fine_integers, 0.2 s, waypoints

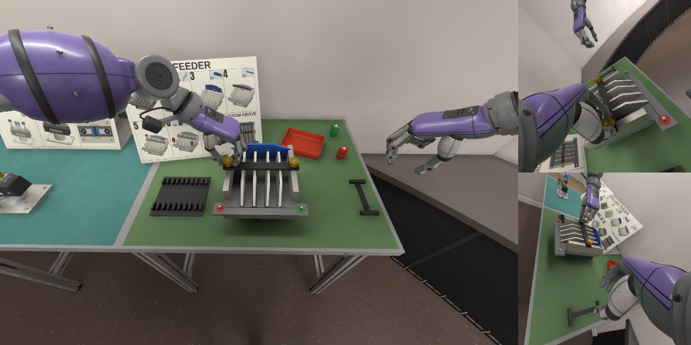R 442 -312 196, 0 0 -100, 66 75 0, 35, tips 15 21 125, 24 72 125, 6 72 125, -10 40 66. L 501 77 148, 1 0 -100, -8 100 0, 16, tips 20 -30 124, 24 -63 126, 5 -60 124, -10 -41 60. Base. Head 0 50. Camera 159 0 501, 64 0 -76, 0 -100 0
44220,-31198,19629,-11009,-29407,-23,3549,1486,2144,12468,2375,7166,12525,590,7219,12508,-984,4037,6605,50057,7737,14752,-1305,31337,-13,1594,2019,-3043,12441,2446,-6297,12627,545,-5976,12438,-971,-4061,5992,0,0,0,-14,8705

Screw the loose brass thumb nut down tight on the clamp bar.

44218,-31186,19651,-11007,-29410,-26,3606,1463,2131,12423,2374,7171,12523,589,7215,12506,-984,4045,6585,49959,7750,14760,1424,31334,-23,7,1758,-6727,10639,1976,-3884,11623,547,-4567,11698,-971,-4160,5698,18,-5,-5,-20,8697
